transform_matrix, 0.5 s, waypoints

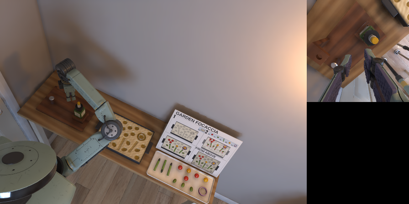R 601 200 218, 0 0 -100, -63 -78 0, 26. Base. Camera 95 -355 1397, 54 11 -84, 49 -85 20
matrix: 0.780 -0.626 -0.005 0.601 -0.626 -0.780 -0.002 0.200 -0.003 0.004 -1.000 0.218; gripper: 0.026
base: 0.000 0.000 0.000

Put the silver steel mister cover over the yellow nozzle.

matrix: 0.833 -0.553 -0.002 0.588 -0.553 -0.833 -0.001 0.348 -0.001 0.002 -1.000 0.101; gripper: 0.044
